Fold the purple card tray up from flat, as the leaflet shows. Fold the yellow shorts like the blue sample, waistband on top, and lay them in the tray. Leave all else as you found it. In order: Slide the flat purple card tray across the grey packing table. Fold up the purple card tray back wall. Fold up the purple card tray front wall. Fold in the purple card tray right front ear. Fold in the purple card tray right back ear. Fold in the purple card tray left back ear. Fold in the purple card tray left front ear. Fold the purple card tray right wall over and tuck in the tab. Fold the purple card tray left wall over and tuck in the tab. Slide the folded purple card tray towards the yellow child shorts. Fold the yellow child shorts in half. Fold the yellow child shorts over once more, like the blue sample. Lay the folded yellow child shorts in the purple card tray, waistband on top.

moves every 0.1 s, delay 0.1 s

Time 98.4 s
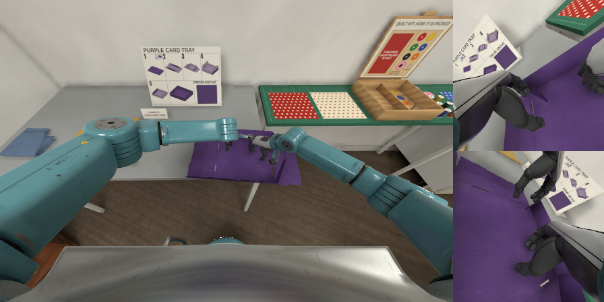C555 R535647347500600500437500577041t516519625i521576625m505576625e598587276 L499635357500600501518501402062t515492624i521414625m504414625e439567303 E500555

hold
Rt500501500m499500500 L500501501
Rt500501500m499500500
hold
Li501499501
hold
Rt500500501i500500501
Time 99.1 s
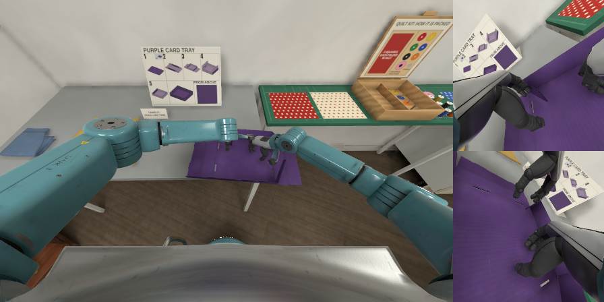C555 R535647347500600500437500577042t515519624i521576625m504576625e598587276 L499636357500600501518501402063t515492624i521414626m504414625e439567303 E500555

L496500499
L490499497500502500500
Ri501501500 L483498497500503500500i500501499
Rt500499500 L479498498500504500500e475492501
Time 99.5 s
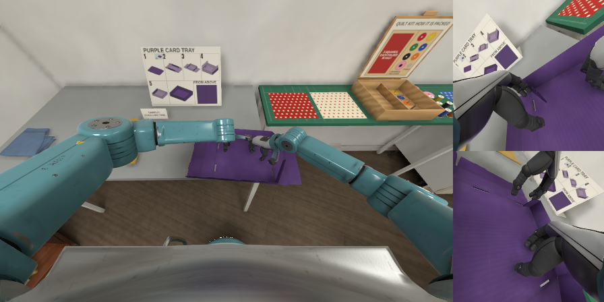C555 R535647347500600500437499577041t515519625i521575626m504576625e598587276 L496635356500600501517501401063t515492624i522413626m504414625e436566303 E500555

L477498499500505500500e474492500
L477500501499505500500i499500500
R501507498 L478501504499504500500
Rt499499500 L480502506499504500500
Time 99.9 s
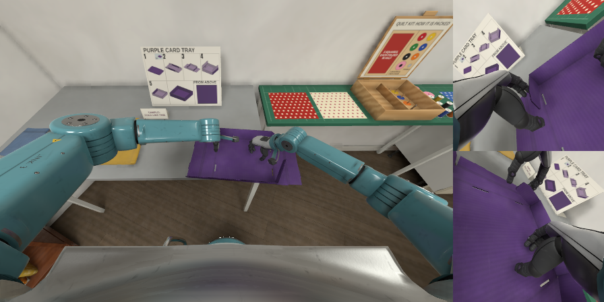C555 R535647348500600500437500577042t516519624i522575625m504576625e598587276 L485635356500600501509501400062t515492624i521414625m504414625e423564302 E500555

Rt499498500 L483502507499504500500
Ri500502500 L486500507499503500500
L490492506
L493484503
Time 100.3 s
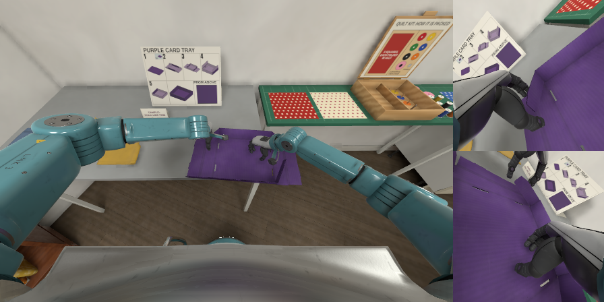C555 R535647347500600500437500577042t516518624i521575625m504576625e598587276 L479635358500600500505500400062t515492624i521414625m504414625e419563301 E500555

Rm501500500 L496479501
L495480499500501500500e490486501
L492488483504505500500
Ri499502500 L488498464508509500500
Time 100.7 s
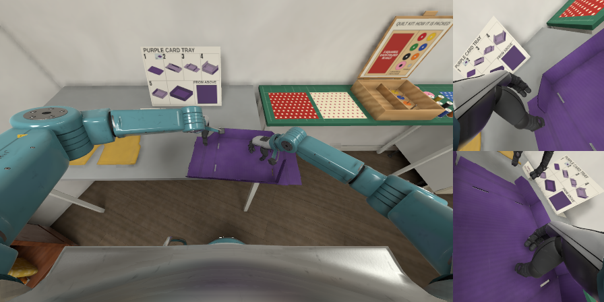C555 R535647347500600500437500577042t515519624i521575625m504576625e598587276 L477626358500600501504501400062t515492624i521414625m504414625e415559301 E500555

Rt499498501i499502501 L486504454509512500500
L486504454510512499500e464506478
Rt499497501 L490509455509512499500e470509477
L494513455509512498500e475513476
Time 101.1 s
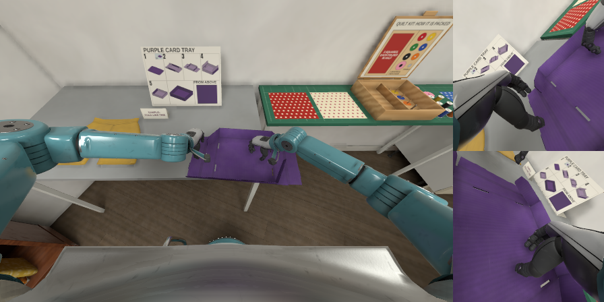C555 R535646347500600500437500577042t515519625i520575626m504576625e598587276 L471627337502599517485517403062t515492624i521415625m504414625e397561291 E500555

L495515455509512498500e478515475
Rt500497500i501503500 L495516458508511498500e481515476
L497517474505507499500
L499519491
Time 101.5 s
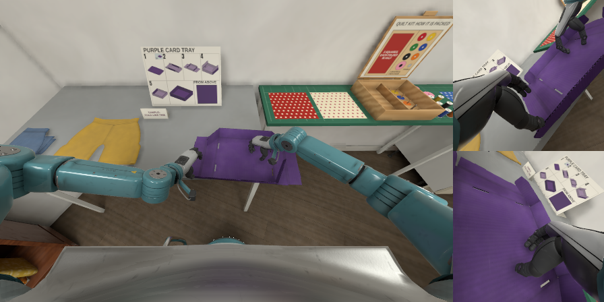C555 R535646347500600500437500577042t515519625i521575626m504576625e598587276 L469633322508596527472528408062t515492624i521415625m504414625e391566283 E500555

Rt500496500 L500520500
L501518502
L501509507
Ri500503500 L502500512499501500500
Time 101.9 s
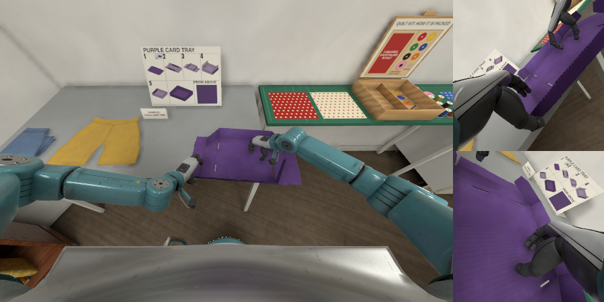C555 R535647347500600500437499577042t515518624i521575625m504576625e598587276 L469640322508596528471529409062t515492624i521415625m504414625e392571281 E500555

L503496516498506500500
L505495517497512501500e499481510
Ri500503500 L507494517497516502500e500478512
L510494517497517502500e503479513
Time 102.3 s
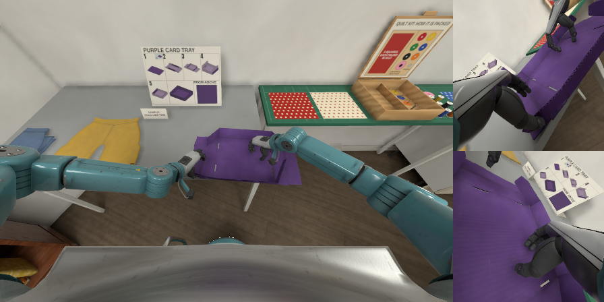C555 R535647347500600500437500577042t515518624i521576625m504576625e598587276 L471639327510597523460526412063t515492624i521415625m504414625e392567284 E500555

L512494515497516501500e507480515
L514494514497516501500e510479517
L516495513496517502500t499500500e514479518
Ri500501501 L518495511497517503500e518478519
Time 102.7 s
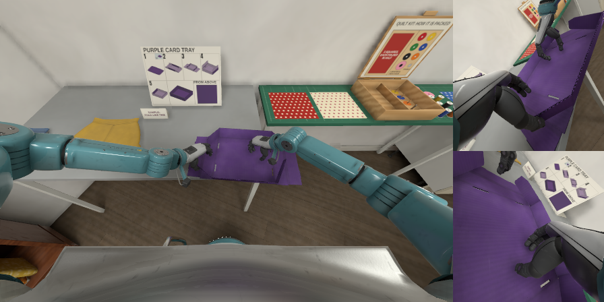C555 R535647347500600500437500577043t515518624i521577625m504576625e598587276 L476636333513598517440521423063t515493624i521415625m504414625e394558290 E500555

Rt499496501 L520495509497516503500t499499500
L520497508497515503500
Ri500501500 L521498506497513503500
L521498504498511503500
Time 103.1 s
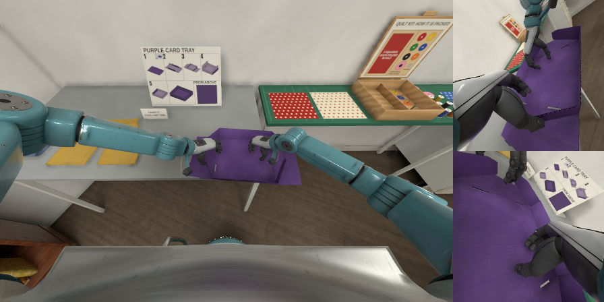C555 R535647348500600501437499577043t515518625i521576626m504576625e598587276 L485635337511599509422515439064t515493624i521415625m504414625e404549298 E500555

L521498501498510502500
Rt500496500 L521499499499510501500t501498500
L520500498500510501500
L518501496500509501500
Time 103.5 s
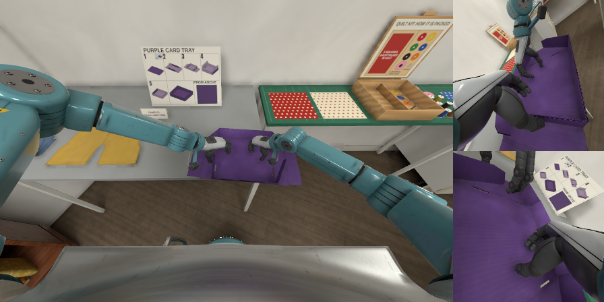C555 R535647348500600500437500577043t515518624i521576625m504576625e598587276 L494634336510599506413512453063t515493624i521415625m504414625e417542305 E500555

Ri501500500 L517501494499508500500
L515502494500508500500
L513502494500507500500
L511502493500506500500
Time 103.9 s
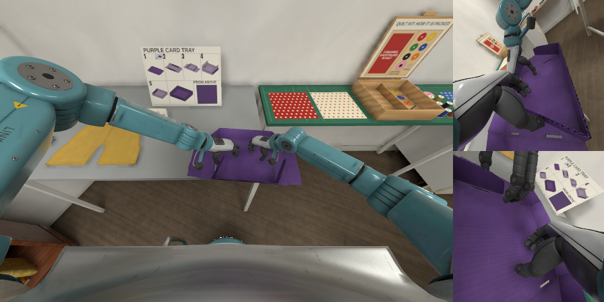C555 R535647348500600500437500577043t515518624i522576625m504576625e598587276 L501635334510599504408511463063t515492624i521415625m504414625e424541307 E500555

L509502494500505500500
L507502495500503500500
Ri499500500 L505501497
Lt501499501
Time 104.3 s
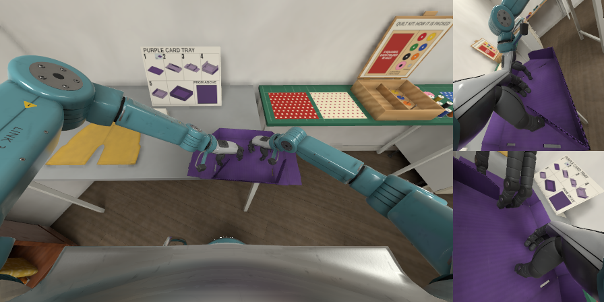C555 R535647348500600500437500577043t515518624i522576625m504576625e598587276 L504635331510599504406511468062t515492624i521415625m504414625e426541307 E500555

Ri499499500
hold
Lt501500500
hold
Rt500501500i500497500m500498500 L499500501
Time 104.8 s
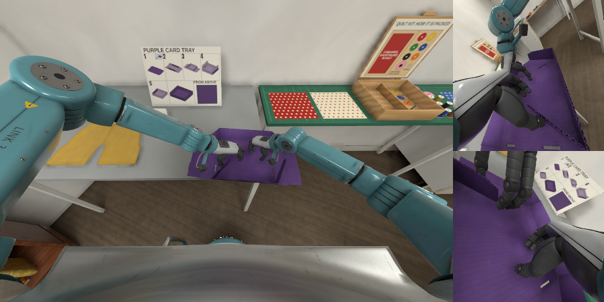C555 R535647347500600500437500577043t515517624i521576625m504576625e598587276 L504635331510599504406511468062t515492625i521415625m504414625e426541307 E500555

Rt500504500i500495500m500496500 L495499504500498500500
Rm500495500 L490499508500495500500
Rt500505500m500495500 L484498510500492500500t500500499
Ri500494500m500496500 L479498511500489500500
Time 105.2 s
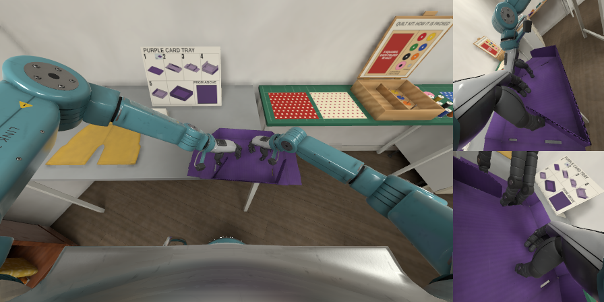C555 R535647347500600500437499577039t515518624i521574626m505571625e598587276 L500635334510599505408511462062t516492625i521415625m504414625e423541306 E500555

Rt500505500m500497500 L477499510500488500500
Rt500505500i500494500 L477500507500488500500
Rt500506500 L478501503500488499500
L479501501501489497500
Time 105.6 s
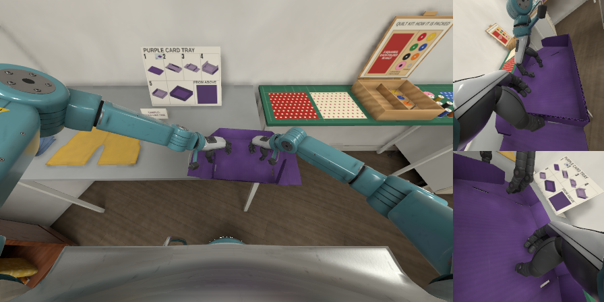C555 R535647348499600501437499577035t515519625i521572626m505568625e598587276 L490634337510599507417512446062t516492624i521415625m504414625e412544303 E500555

Rt500507499 L481502500502491497500
Rt501513498i500491498m500496499 L484500499502492498500e478510488
Rt502522494i500485496m500493498 L490491499e487496494
R502506498t502522494i500483495m500493498 L495481500e493484498
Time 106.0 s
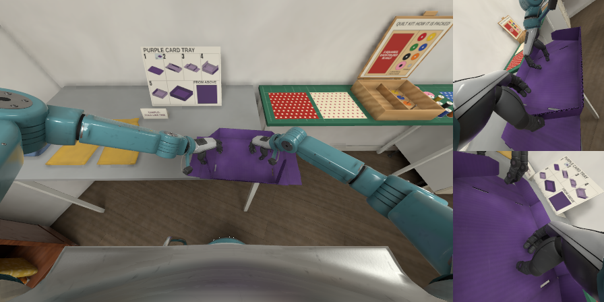C555 R535647347500600500437500577022t515527624i521564624m505564624e598587276 L484633336512599510424516437062t516492624i521415625m504414625e403547298 E500555

R501496499t501515496i500492498m500497499 L498477500e496478500
R500485500t499489503i500510503m499506502 L499478501500501500500e499477501
R500476500 L506488503499507501500
R500480500m500505502 L510497504499510502500
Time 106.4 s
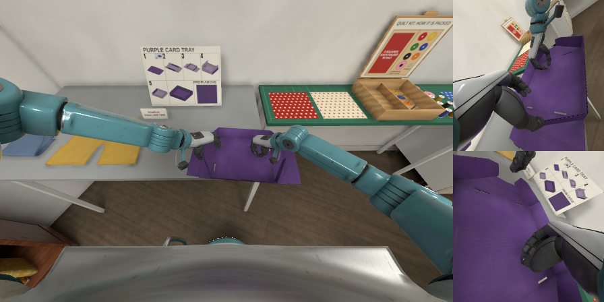C555 R535643347500600500437500577013t516535622i521561624m504564624e599586276 L483625336512599510423516439062t516492624i521415625m504414625e402540298 E500555

R501490501 L507502503499506502500
L502501501
hold
R500499500
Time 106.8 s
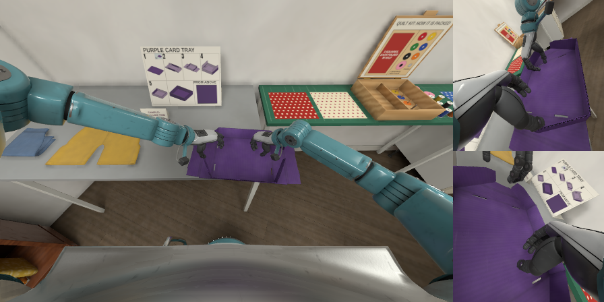C555 R535639347500600500437500577026t515526624i521567625m504568625e600584276 L485625337511599508418513445062t516492624i521415625m504414625e407535301 E500555

R504491499501497501500 L505502502500504501500
R509478498503494503500 L510503505499510502500
R512470498504492504500 L514503506498513503500
R513469498504491504500 L514503507499514504500
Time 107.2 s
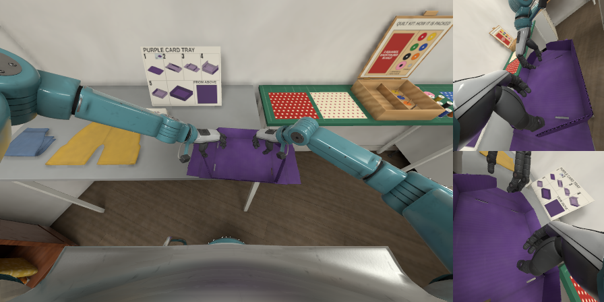C555 R538631346497600504431495572027t515525624i521567625m504567625e606580275 L489626339509599506412511454062t516492624i521415625m504414625e415532304 E500555

R521477496505491506500 L513503507499514504500
R533490493506492509500 L514503507499514503500
R542499491507492510500 L515502507499513503500e531498505
R545501492507492510500 L515503507498513504500e527505504
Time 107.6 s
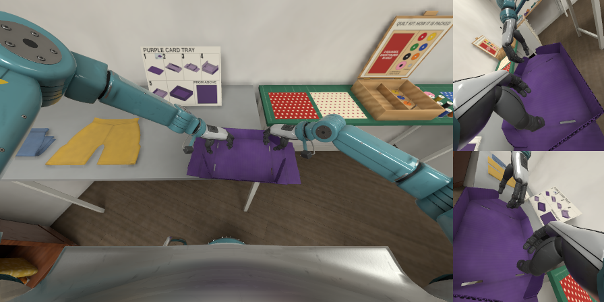C555 R548625344487599510425483564027t515525624i521567625m504567625e614576269 L494627341506600503404506471062t516492624i521415625m504414625e427528307 E500555

R544501493507492510500 L513504506498514504500e524508503
R543501493507492510500 L512505506499514504500e523510502
R543501492507491510500 L510510505499509502500e517516502
R543501492507491510500 L507518504500504501500e507523501
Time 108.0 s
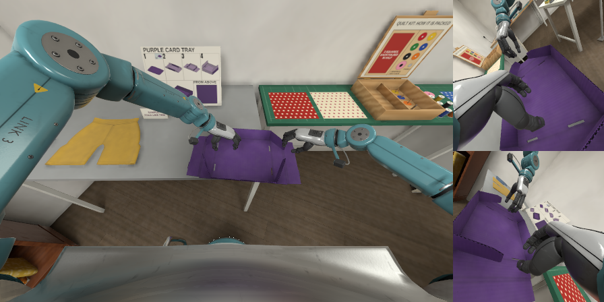C555 R566625341471594518422466552027t515525624i521567625m504567625e622573258 L499629344500600500400500490062t516492624i521415625m504414625e438531308 E500555

R534510494507492510500 L504523503e503527501
R523524497506493510500 L503524504e502528500
R516534497505493510500 L504524503e502527498
R514535498505492509500 L503524503e504528498
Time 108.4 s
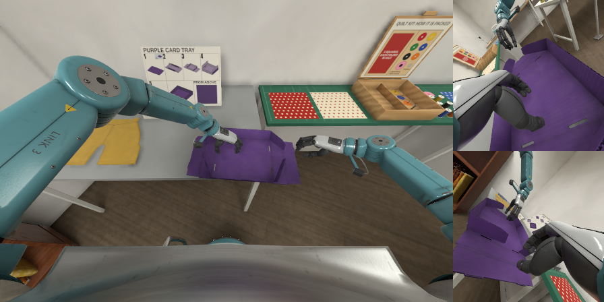C555 R579631339455587523423450539027t515525624i521567625m504567625e619579255 L501638345500600500400500492062t516492624i521415625m504414625e440541308 E500555

R508529498503494506500 L502519502e503523497
R502522499 L501513501e500515497
R499517500 L500508500e499509498
R499516500 L500507500e500509499
